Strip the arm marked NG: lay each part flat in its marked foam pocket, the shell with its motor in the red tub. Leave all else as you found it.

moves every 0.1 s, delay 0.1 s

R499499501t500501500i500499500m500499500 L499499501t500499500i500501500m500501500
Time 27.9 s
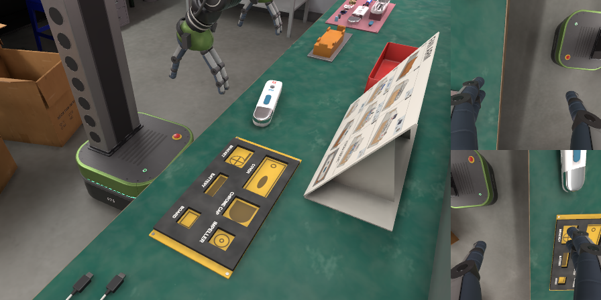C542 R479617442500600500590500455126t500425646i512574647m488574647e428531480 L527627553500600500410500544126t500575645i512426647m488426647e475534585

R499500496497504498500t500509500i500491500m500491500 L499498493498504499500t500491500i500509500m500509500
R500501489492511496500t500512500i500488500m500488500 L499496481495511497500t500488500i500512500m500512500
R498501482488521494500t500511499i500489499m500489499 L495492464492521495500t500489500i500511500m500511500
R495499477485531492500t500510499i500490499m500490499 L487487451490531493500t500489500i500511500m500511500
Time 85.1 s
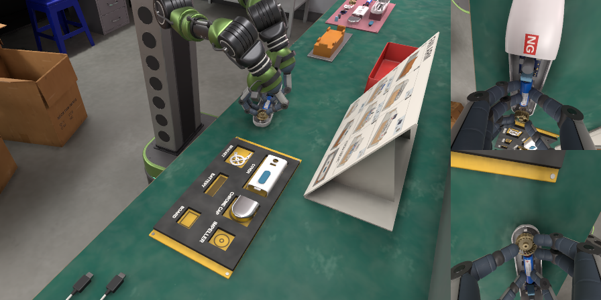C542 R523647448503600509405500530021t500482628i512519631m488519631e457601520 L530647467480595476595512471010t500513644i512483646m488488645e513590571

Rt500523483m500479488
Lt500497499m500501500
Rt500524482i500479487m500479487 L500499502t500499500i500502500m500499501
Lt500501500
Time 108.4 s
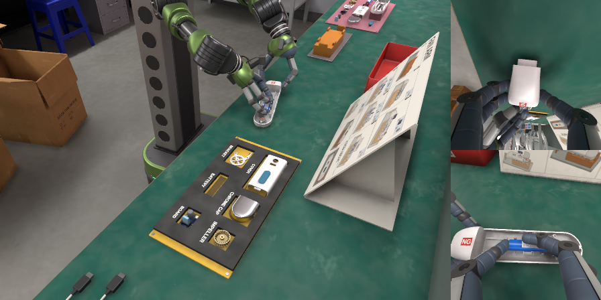C542 R528648465566574486481498402038t500467644i512503638m488541647e452599533 L536648488482581445595500469040t500526643i512470646m488468646e510600608

R498491497t500541482m500453484
R500492496
R500493498t500536485m500448483
R500493499t500532486m500446483 L500509504
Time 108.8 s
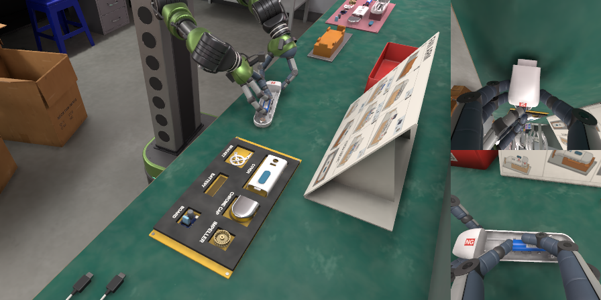C542 R528645464566574486481499402034t500474643i512502638m488547647e452599532 L536648488482581445595500469040t500526643i512470646m488468646e510600608

R500492500 L499505504
R500492500 L499500503
R500494500 L499499503
hold
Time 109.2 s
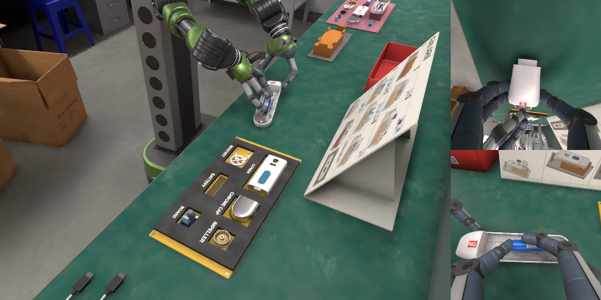C542 R528643463566574486481499402034t500474643i512502638m488547647e453599532 L536647488482582446595501469040t500526643i512471646m488468646e510601608

Rt500531487i500501500m500447483
hold
hold
hold
hold
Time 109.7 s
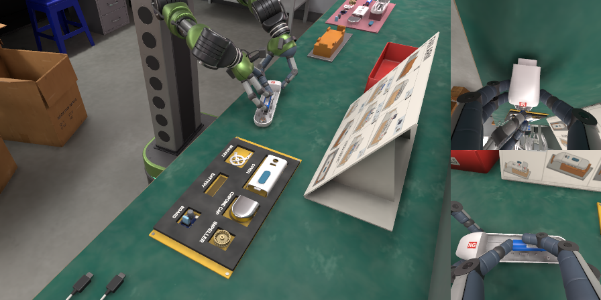C542 R528642463566574486481499402035t500473643i512503638m488547647e453599532 L536647488482582446595500469040t500526643i512470646m488468646e509600608

hold
R499500501
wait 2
R497490495 L500499501t500477492i500520495m500522495
R494481488 L500497500t500500501i500501500m500501500
R488479474497502498500 L500487500t500501500i500499500m500499500
R482486462494503496500 L499478498501500499500t500502500i500498500m500498500
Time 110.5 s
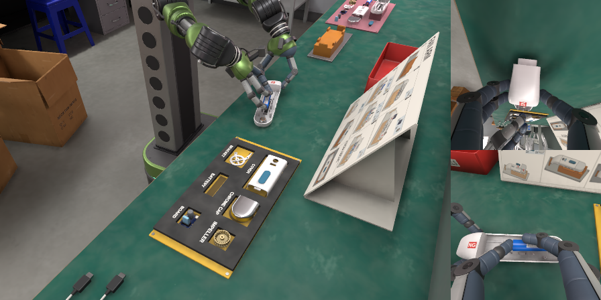C542 R526639461566574486481498402035t500473643i512503638m488547647e454599530 L536647488482582446595501469043t500529644i512469647m488467647e510600608

R476494451492505494500 L497476494506500498500t500502499i500497500m500497500
R473499444490506493500 L495482488511500497500t500508501i500492500m500493500
R471502441490506493500 L494489482516499495500t500515501i500488500m500490500
R471502440490506493500 L493495478520499494500t500513502m500493500
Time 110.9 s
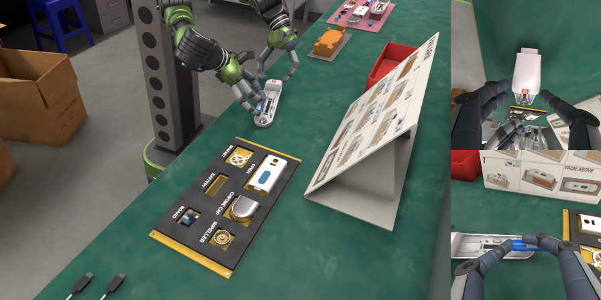C542 R518636443570567475475491404035t500474643i512503638m488547647e459600523 L535640486484587453595500469054t500534644i512464647m488462647e511599600

R471502439492506495500 L492497476521499494500i500495500
R471502439495507496500 L491497476521499494500i500498500
R471502439498507498500 L491497477521499494500
R471501440500507499500 L492497478521499494500
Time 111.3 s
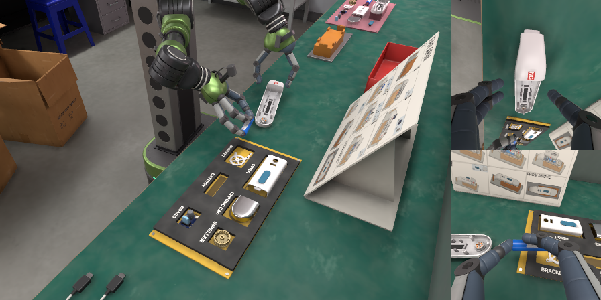C542 R508637421572559465468485407035t500473643i512503638m488547647e460600508 L533640478492597476596501471071t500545645i512457647m488457647e511594579

R472501440501506500500 L493497480519499494500
R472502441502506501500 L494498484516499495500
R475507446503506503500 L496498490
R478513454505506506500
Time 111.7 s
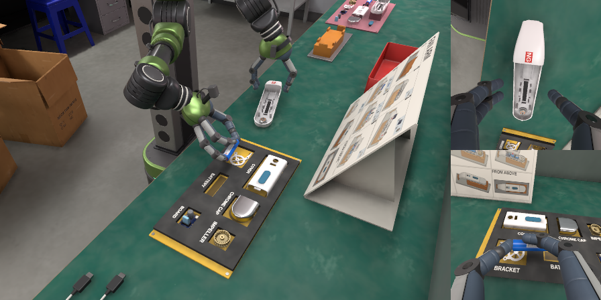C542 R498639399570560461461487409035t500474643i512503638m488547647e458597489 L530639471499600498596501472071t500545646i512456647m488457647e510585563

R486519470506504510500 L499499501501500499500
R493521484506502512500
R498519495505500511500 L499499502500500500500
R499514499504500508500
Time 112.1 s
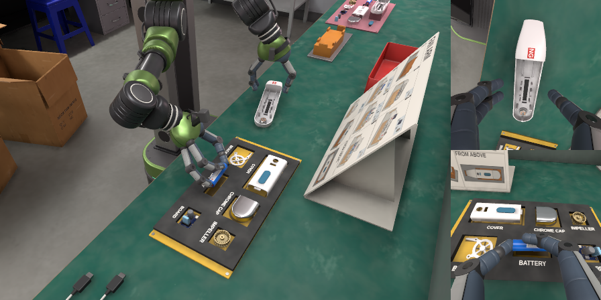C542 R493646389561570463459489410035t500474643i512503638m488547647e458593479 L530639471500600500596500472071t500545646i512456647m488457647e510585562

R500507501 L500499501
hold
hold
hold
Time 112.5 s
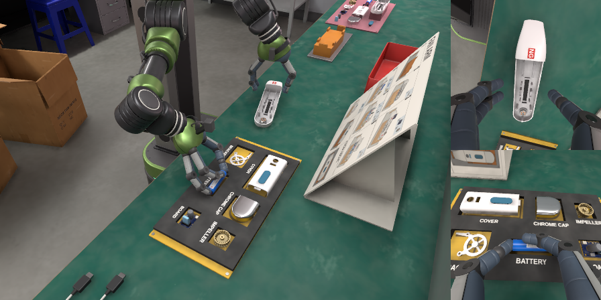C542 R493649389558574465459489409035t500474643i512503638m488547647e458593478 L530639470500600500596500472071t500545646i512456647m488457647e510585562

hold
hold
Rt500531488i500499500m500447482
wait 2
R500498501t500516495m500471496 L500511501
R500497501t500500499i500501500m500500501 L500523501500501499500
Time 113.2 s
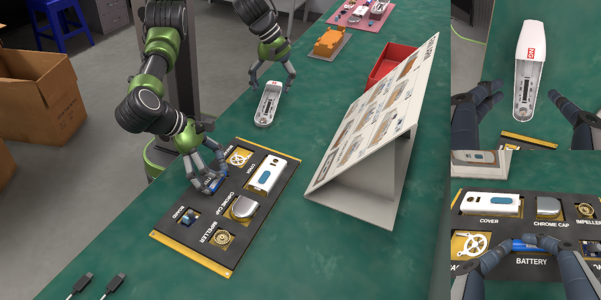C542 R493649389558574465459489409035t500473643i512502638m488547647e458593478 L530639470500600500596500472071t500545646i512456647m488457647e510585562

Rt500499499i500502500m500501500 L500529501
R500494501t500498500i500504501m500502500 L500525501
R499484502497500496500t500497500i500505501m500502500 L500515501
R499472502494500491500t500490501i500516504m500507500 L500507501
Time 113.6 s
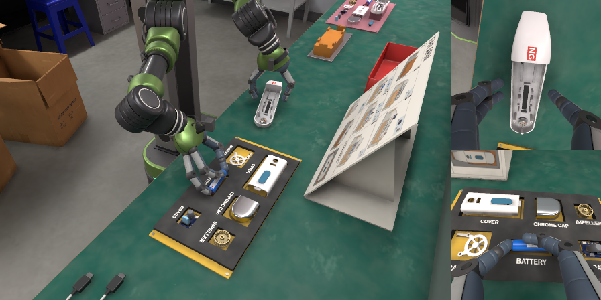C542 R493648388558574465459489409040t500471643i512505638m488550647e458593478 L530648470500600500596500471071t500545646i512456647m488457647e510584562

R498464502492500486500t500484502i500532507m500511500
R498462502490500482500t500487502i500532507m500507500
R498465502490500481500i500524504m500501499
R498468502489500481500i500513501m500496499
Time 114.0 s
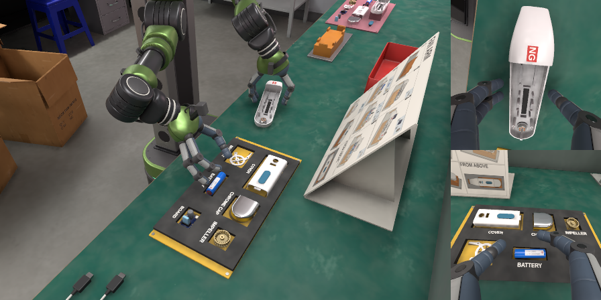C542 R493636389569559458457487411074t500456645i512535646m488559647e456595483 L530649470500600500596500471071t500545646i512456647m488457647e510584562

R499474502491500484500t500499500m500495499
R499479502493500487500t500499500i500504500m500494500
R499486501495500492500i500502500m500494500
Rm500493500
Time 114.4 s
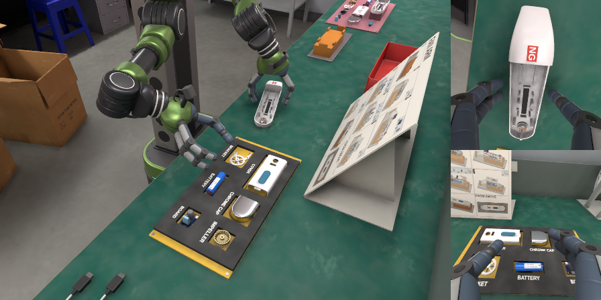C542 R493627389578541453454486412077t500455645i512544647m488553646e455596485 L531649470500600500596500471071t500545646i512456647m488457647e510584562

Rm500493500
hold
hold
Lt500496500i500504500m500504500
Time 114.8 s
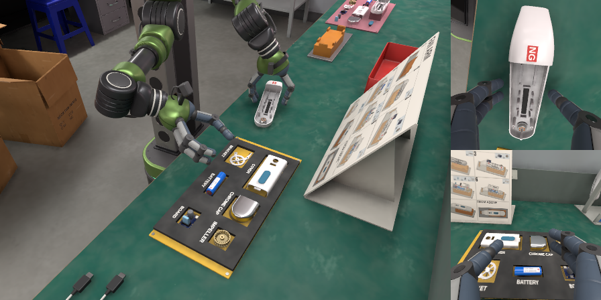C542 R493626389579539452454485412074t500454645i512544647m488546647e455596485 L531649470500600500596500471071t500545646i512456647m488457647e510584562

L500498501t500488500i500512500m500512500
Lt500488500i500512500
Lt500496500i500503500m500502500
Lt500487497i500510498m500510498
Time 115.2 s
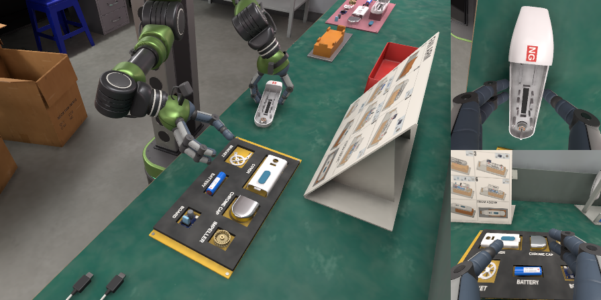C542 R493626389579539452454485412074t500454645i512544647m488545647e455596485 L531649470500600500596500471051t500534646i512466647m488466647e510584562

Lt500470490i500523494m500524494
Lt500457478i500536487m500536487
Lt500457478i500537486m500537486
Lt500460481i500536487
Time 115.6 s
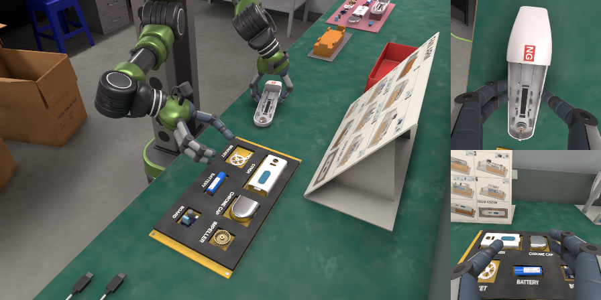C542 R493626389579539452454485412074t500454645i512544647m488545647e455596485 L531649470500600500596500471045t500529644i512468646m488467646e510584562

L499496502t500462483i500535488m500535488
L499486502t500464484i500534489
L499472501t500465485i500533489m500533489
L500456501
